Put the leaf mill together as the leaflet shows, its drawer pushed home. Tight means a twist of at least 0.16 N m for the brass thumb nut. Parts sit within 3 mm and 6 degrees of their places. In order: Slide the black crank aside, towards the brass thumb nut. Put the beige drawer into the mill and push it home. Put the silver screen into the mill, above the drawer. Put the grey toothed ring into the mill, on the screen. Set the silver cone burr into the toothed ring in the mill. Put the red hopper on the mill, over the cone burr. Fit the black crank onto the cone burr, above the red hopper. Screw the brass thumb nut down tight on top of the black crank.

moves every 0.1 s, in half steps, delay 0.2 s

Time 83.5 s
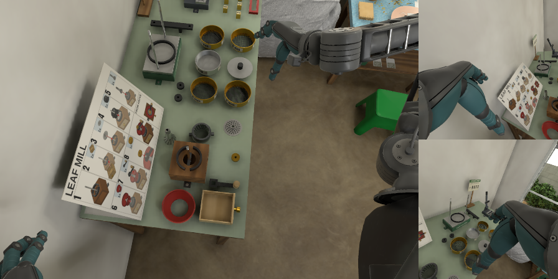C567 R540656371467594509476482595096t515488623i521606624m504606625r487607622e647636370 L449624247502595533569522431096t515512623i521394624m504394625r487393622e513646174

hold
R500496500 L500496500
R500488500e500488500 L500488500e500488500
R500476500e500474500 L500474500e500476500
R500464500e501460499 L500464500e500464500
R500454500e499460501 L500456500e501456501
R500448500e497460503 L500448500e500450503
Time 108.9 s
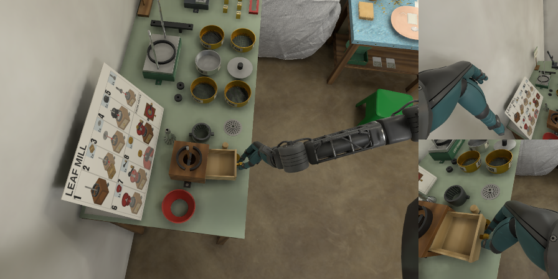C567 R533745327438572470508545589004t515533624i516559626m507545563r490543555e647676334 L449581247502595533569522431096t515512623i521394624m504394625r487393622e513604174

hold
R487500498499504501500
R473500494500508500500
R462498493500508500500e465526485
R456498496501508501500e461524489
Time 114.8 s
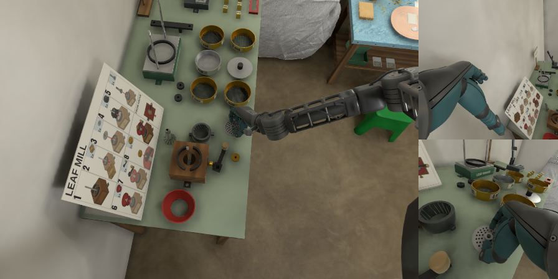C567 R527757366462592489473500596016t517525607i517569608m506543574r490540566e632670353 L449581247502595533569522431096t515512623i521394624m504394625r487393622e513604174

hold
hold
Rt500505500i500495500
hold
Ri501495500
Ri501495500
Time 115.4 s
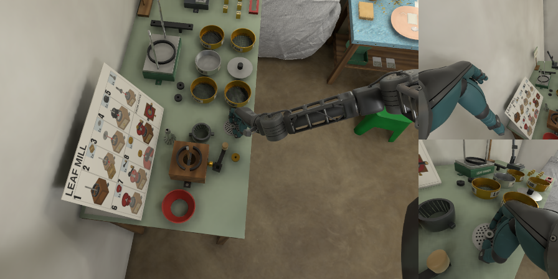C567 R527757366462592489473500596013t518527606i517567608m506543574r490540566e632670353 L449581247502595533569522431096t515512623i521394624m504394625r487393622e513604174

Ri501495500
Rt499497500i500495500
Rt500499500i500499500
Rt500502499i500498498m500500498r500500498
Rt500506498i501496497m500500497r500500497
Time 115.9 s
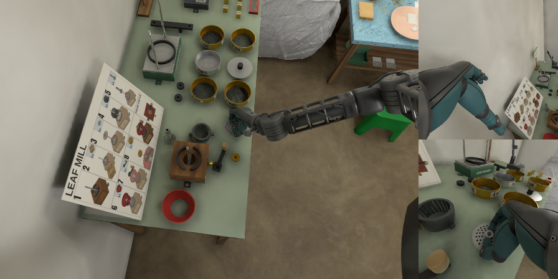C567 R527757366462592489473500596008t518528606i518560608m506543574r490540566e632670353 L449581247502595533569522431096t515512623i521394624m504394625r487393622e513604174

Rm500500497r500500497
Rt500505499i501495498m500500497r500500497
Rt500502500i500496499m500500497r500500497
Rt499501500i500497500m500500497r500500497
Ri500496499m500500497r500500497
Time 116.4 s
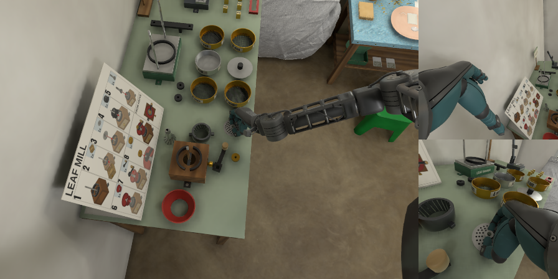C567 R527758366462592489473500596005t518532606i518560607m506543570r490541562e632670353 L449581247502595533569522431096t515512623i521394624m504394625r487393622e513604174

Rt500502498i501495498m500500497r500501497
Rt500503498m500500497
Rt500504498i501494497m500500497r500501498
Rt499505498i501493497m500501498r500501498
Rm500501498
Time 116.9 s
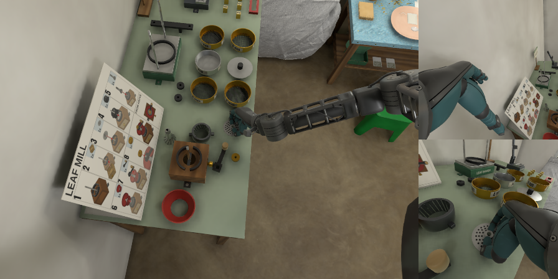C567 R527757366462592489473500596005t518532606i518560607m506543565r490541558e632670353 L449581247502595533569522431096t515512623i521394624m504394625r487393622e513604174

Rm500501499r500501499
hold
hold
R496480496
R491454490
R477430480500498500500t500502498i501495497e497476527
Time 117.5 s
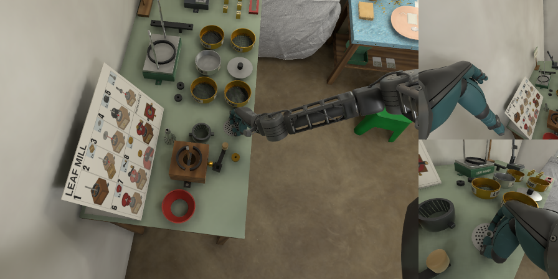C567 R527755365462592489473500596005t518532606i518560608m506545563r490543556e632669353 L449581247502595533569522431096t515512623i521394624m504394625r487393622e513604174

R468420470501494499500t500501499i501496498
R458418462500490500500t500502498i501495497
R454420458500488500500t499503498i501494497
R450424456500490500500
R448426453500490500500t499504497i501493496e462498512
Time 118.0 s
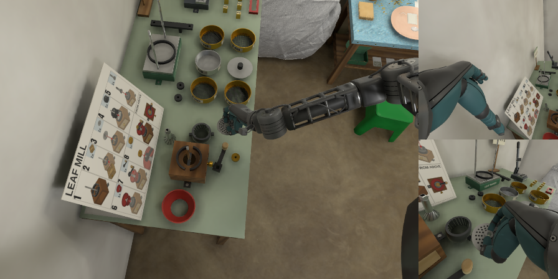C567 R517734356463592487466500594005t518532606i518560608m506545563r490543556e630665359 L449581247502595533569522431096t515512623i521394624m504394625r487393622e513604174

R448430450497488500500e457500512
R446432451499488501500e453508504
R444438446500488500500t499504498e448518493
R440442444500490500500e440522486
R435452442499490501500
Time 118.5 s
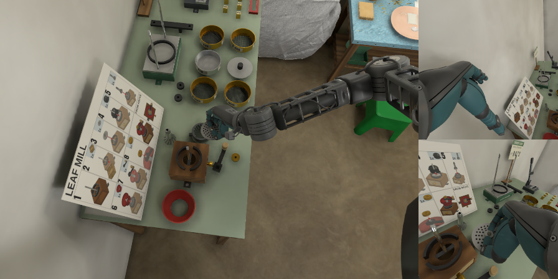C567 R504717344464592483458500591005t518532606i518560608m506545563r490543556e618667360 L449581247502595533569522431096t515512623i521394624m504394625r487393622e513604174

R437464441499492501500
R448486450
R461504465500498500500
R480508480
hold
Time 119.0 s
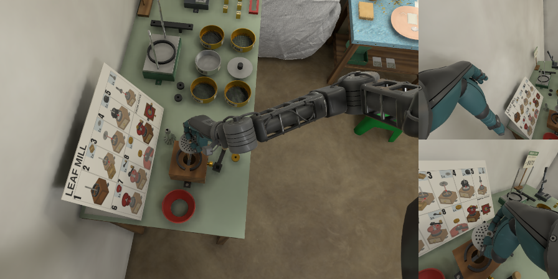C567 R488710329465592481453500588005t518532606i518560608m506545563r490543556e602674353 L449581247502595533569522431096t515512623i521394624m504394625r487393622e513604174

Rt499502498i501495497
Rt499500499i501496498
Rm500500501r500500501
Rm500500502r500499502
hold
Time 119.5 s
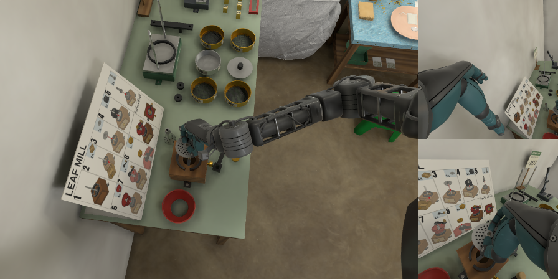C567 R488710329465592481453500588006t518532606i518560608m506545563r490543556e601674352 L449581247502595533569522431096t515512623i521394624m504394625r487393622e513604174

R499504501503500497500
R499508501504500496500
R500510500504500496500
R500512500
R500512500
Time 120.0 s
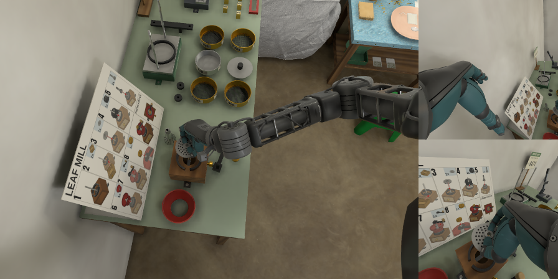C567 R488712329467593483453499588006t518531606i518560608m506545565r490542558e600675351 L449581247502595533569522431096t515512623i521394624m504394625r487393622e513604174

R500510500
R500512500
R500512500
R501510499
R500510500
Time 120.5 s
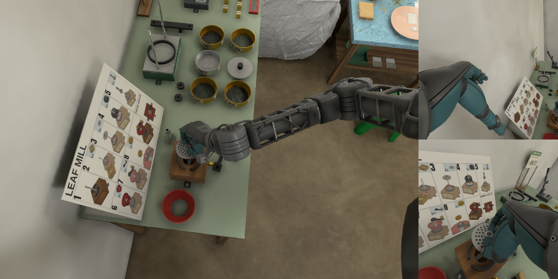C567 R488715329467593483452499588006t518531606i518560608m506545565r490542558e601675350 L449581247502595533569522431096t515512623i521394624m504394625r487393622e513604174

R500510500
R500510500
hold
hold
hold
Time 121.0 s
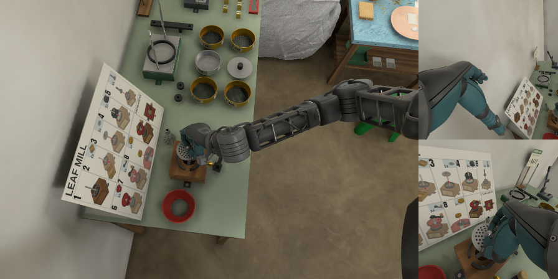C567 R488718329467593483452499588006t518531606i518560608m506545565r490542558e601676350 L449581247502595533569522431096t515512623i521394624m504394625r487393622e513604174

R499516501e500498503
R499532501
R501538501
R501540501
R500540500
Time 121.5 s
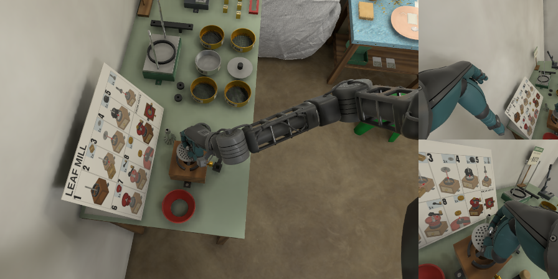C567 R488723329467593483452499588006t518531606i518560608m506545565r490542558e601676349 L449581247502595533569522431096t515512623i521394624m504394625r487393622e513604174

R500540500
R500540500
R500540500
R501534501
R501526501e497502497
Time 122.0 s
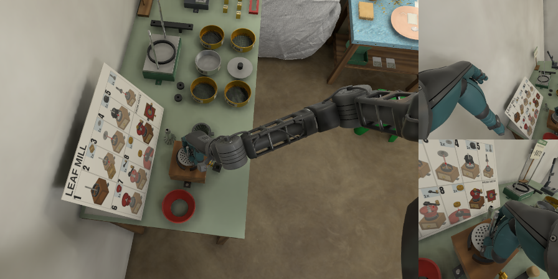C567 R488735329467593483452499588006t518531606i518560608m506545565r490542558e602679346 L449581247502595533569522431096t515512623i521394624m504394625r487393622e513604174

R501514501e499498501
R499504501
Rt500502499
Ri501496498
R500500500t500503498i501495497m500500499r500501499
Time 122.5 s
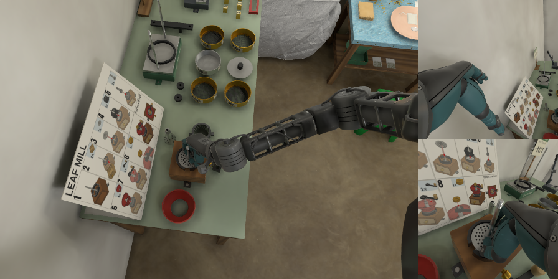C567 R488737329467593483452499588006t518531606i518560608m506545565r490542558e602679346 L449581247502595533569522431096t515512623i521394624m504394625r487393622e513604174

Rm500500498
Rr500501498
hold
hold
hold
hold
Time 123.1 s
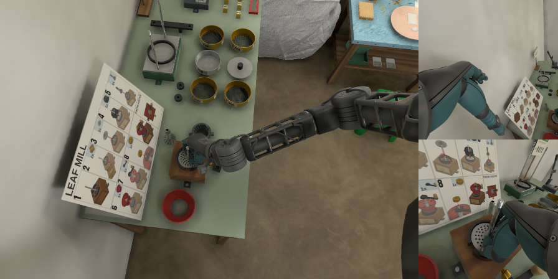C567 R488737329467593483452499588005t518532606i519560608m506545563r490543556e602679346 L449581247502595533569522431096t515512623i521394624m504394625r487393622e513604174

hold
Rt499502499
Rt499501499i500498499
Rt500499500i500501500
Rt500497500i500502500
Rt500495501i500504500
Rt499490501i499510500m500499503r500499503
Rt498490501m500499507r500499505
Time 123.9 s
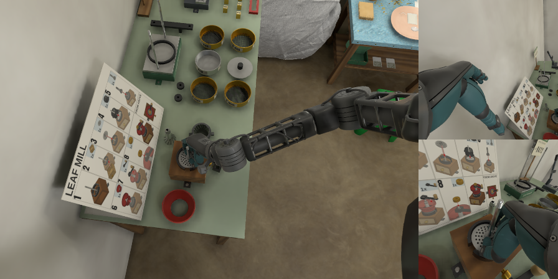C567 R488737329467593483452499588009t518529607i518562608m506545563r490543556e602679346 L449581247502595533569522431096t515512623i521394624m504394625r487393622e513604174

Rt498492500i499507500m500498507r500499505
Rt498495499i499502500m500500506r500499505
Rt498497499m500500504r500499505
Rm500501503r500499504
Rt499499500
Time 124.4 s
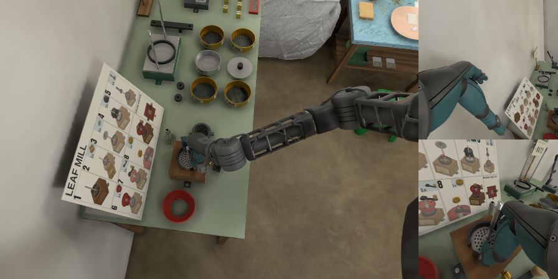C567 R488737330467593483452499588023t517519606i517571608m506543572r490541563e601679346 L449581247502595533569522431096t515512623i521394624m504394625r487393622e513604174

Rm500500501
R501496499t500499500
R501484499t500501500
R500472500t500503500
R499468501
R500478500t500502500
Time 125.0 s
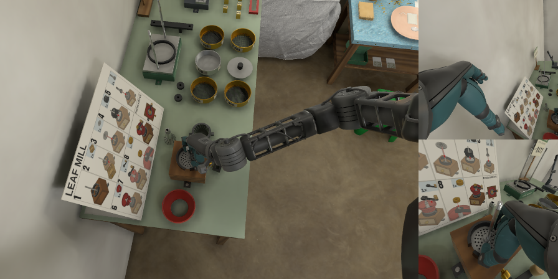C567 R488734329467593483452499588022t517520606i517571608m506543574r490541565e602678346 L449581247502595533569522431096t515512623i521394624m504394625r487393622e513604174

R500490500
hold
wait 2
Rt501498505i499504506
Rt502488514i498515515
Rt501476517i498527515
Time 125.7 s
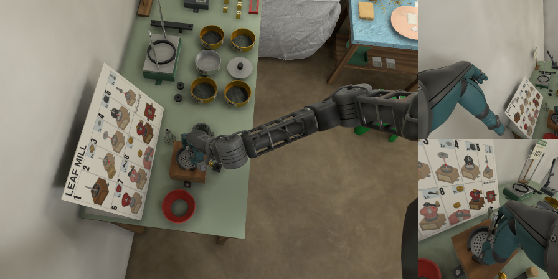C567 R488731329467593483452499588020t517522606i517571608m506543574r490541565e602678347 L449581247502595533569522431096t515512623i521394624m504394625r487393622e513604174

Rt498472511i500525509
Rt499478503
Rt498489499i501507499
Rt498495499
hold
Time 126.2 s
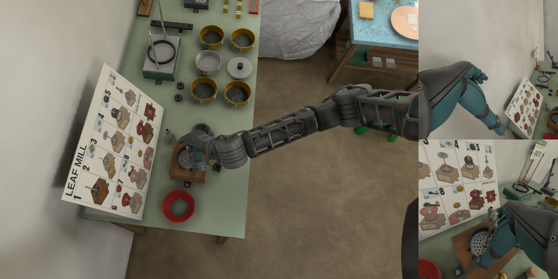C567 R488731330467593483452499588069t517490623i515604624m506543574r490541565e602678347 L449581247502595533569522431096t515512623i521394624m504394625r487393622e513604174

hold
hold
R512494516t501510502i500494502
R525488537500502503500t501509502i500496501
R537488560497506508500t500521504i500484504m500500498r500500499
R547494571494508511500t500503500i500497500m500500501r500500501e561464545
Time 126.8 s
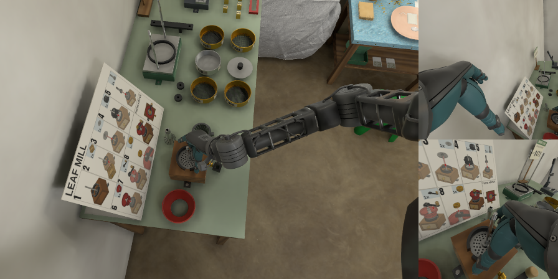C567 R490730332467593483453499588065t515493624i515602625m506543574r490541565e605676350 L449581247502595533569522431096t515512623i521394624m504394625r487393622e513604174

R552510577492508512500i500501499m500500501e563462541
R551524578492510512500i500505498e561466529
R549532574492510512500i500504498e556472517
R545530572495508512500i500504498e550478512
R537524560497506508500i500505498e538482509
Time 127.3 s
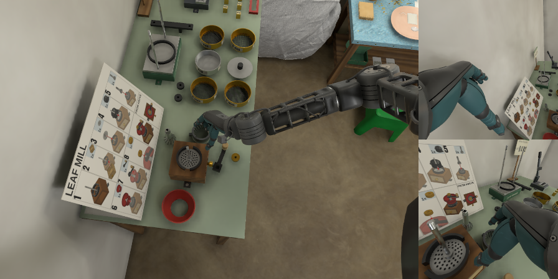C567 R502732351456588481460500592055t515498625i515593627m506543574r490541566e621668358 L449581247502595533569522431096t515512623i521394624m504394625r487393622e513604174

R529516541497504505500t500511501i500498500m500500499r500500499e524486506
R514508522t501526500i501483501m500500497r500500497e513492502
Rt500498500i500506498m500501500r500499500e503500500
Ri499513497m500500501r500500501
Rt499484499
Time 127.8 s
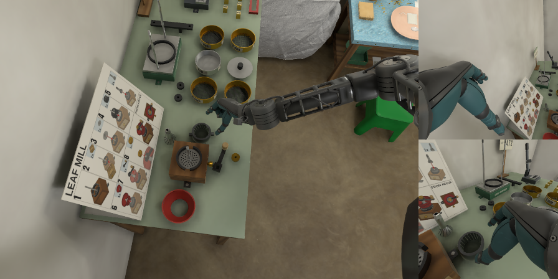C567 R509737363450585480463500593033t516514625i516580629m506543573r490541565e627664360 L449581247502595533569522431096t515512623i521394624m504394625r487393622e513604174

R497502500
R486516494
R472532487i500506499
R461540484t500515501i500493501m500500498r500500498
R457538482t501530500i501477501m500500497r500500497
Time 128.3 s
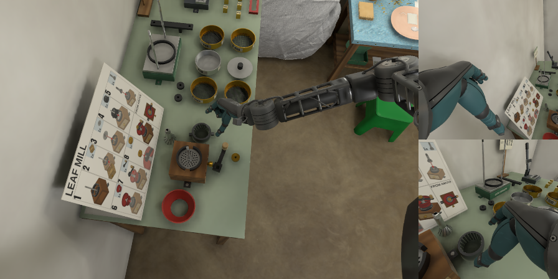C567 R507739362451585480463500593055t515498625i515593627m506543574r490541566e624668357 L449581247502595533569522431096t515512623i521394624m504394625r487393622e513604174

R467528487t502538497i502467499m500500497r500500497
R481520490t500486499i500516497m500500502r500500502
R495528494t500503499i499499496
R500534494t500493498i499513494e489510488
R505534493t498492499i498520496e492508491
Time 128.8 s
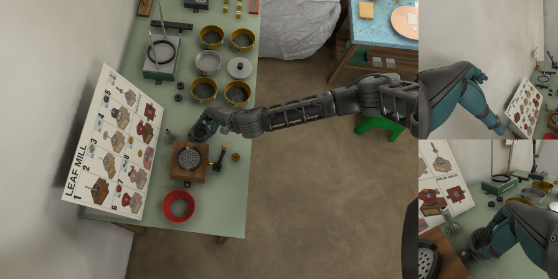C567 R499745359450584480463500593033t516512626i516578629m506543573r490540565e617674352 L449581248502594533569522431096t515512623i521394624m504394625r487393622e513604174

R509528492500502497500t495496500i499515500m500500499r500500499e495510491
R508524491t492495500i500500501m500501500r500499500
Rt490487500i501498500m500500501
Rt489484499m500500501
Rt487486499
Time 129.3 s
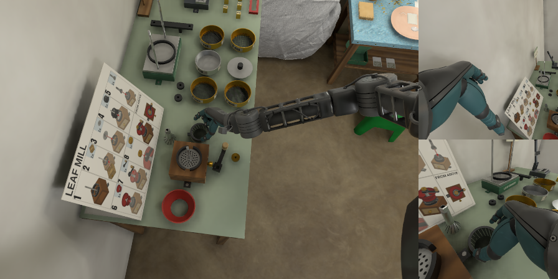C567 R498747359450584479463502593045t523508624i515593626m506544574r490540566e617674352 L449581247502594533569522431096t515512623i521394624m504394625r487393622e513604174

Rt487494499
Rt499502500
Rt503506501
Rt504505501
hold
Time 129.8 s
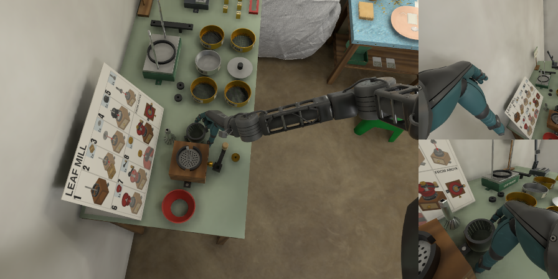C567 R499750358450584480464501593061t512494624i515596626m506544575r490540566e616675351 L449581247502595533569522431096t515512623i521394624m504394625r487393622e513604174

R507490505t501501500
R518472511501500499500
R522458513
R515452508503500500500
R512462505503500500500
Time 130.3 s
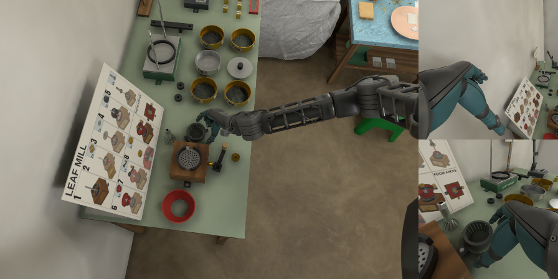C567 R502744360451585481464500593057t515498624i515596626m506544575r490540566e620672354 L449581247502595533569522431096t515512623i521394624m504394625r487393622e513604174

R515484508501500499500
R515498508
hold
R501500501
hold
